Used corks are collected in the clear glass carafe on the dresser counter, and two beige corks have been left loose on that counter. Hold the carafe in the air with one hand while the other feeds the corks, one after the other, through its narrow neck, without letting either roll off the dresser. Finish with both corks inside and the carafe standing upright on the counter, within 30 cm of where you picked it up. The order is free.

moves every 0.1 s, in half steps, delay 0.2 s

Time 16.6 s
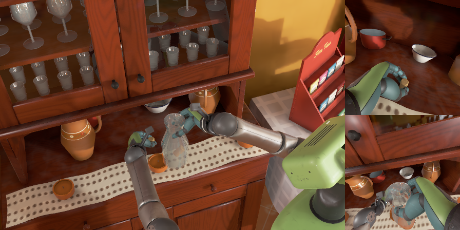C545 R495756491427569501503501600046t514515625i521574626m504578626r487575622l473569610e599773476 L471804520553567551569500428017t515469624i524437625m506436625r490460559l479460554e486765396

L499464486498498501500r500499499l500499498e471496475
L497446475e464500465
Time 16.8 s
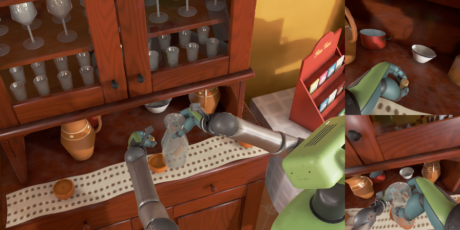C545 R495756491427569501503501600046t514515625i521574626m505578626r487575622l473569610e599773476 L471803520553567551569500428017t515469624i524437625m506436625r490459557l478459553e484765395

L496430463498500501500e458498454
L496420452499502503500r499499499e453494448
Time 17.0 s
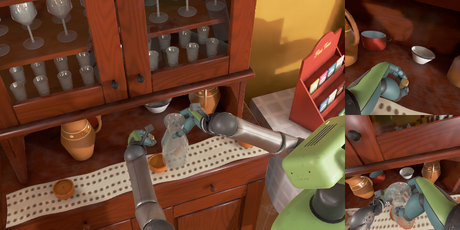C545 R495756491427569501503501600046t514515625i521574626m505578626r487575622l473569610e599773476 L471800519553568551569500428017t515469624i524437626m506436625r490459557l478459552e482765393

L496414446499500503500
L496410441497500503500
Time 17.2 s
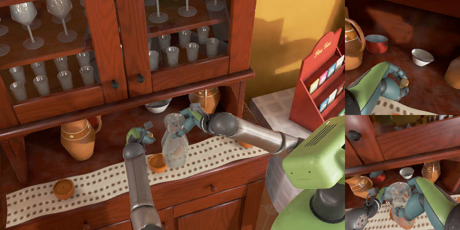C545 R495756491427569501503501600046t514515625i521574626m505578626r487575622l473569610e599773476 L470792515552568551570500428017t515469624i524437626m506436625r490458557l478458551e477765388

L499410442
L499410444496502501500
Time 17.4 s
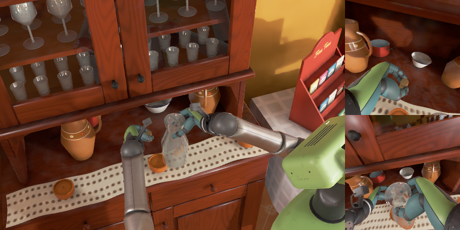C545 R495756491427569501503501600046t514515625i521574626m505578626r487575622l473569610e599773476 L470783509551569551570500428017t515469624i524437626m506436625r490458556l478458551e472764382

L504408447
L510404451496500501500e468462474
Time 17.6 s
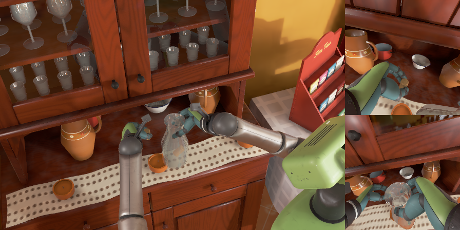C545 R495756491427569501503501600046t514515625i521574626m505578626r487575622l473569610e599773476 L469774502550571550570501429017t515469624i524437626m506436625r490458556l478458551e468762377

L517408457496500501500e472460483
L524408462497502503500e479460491
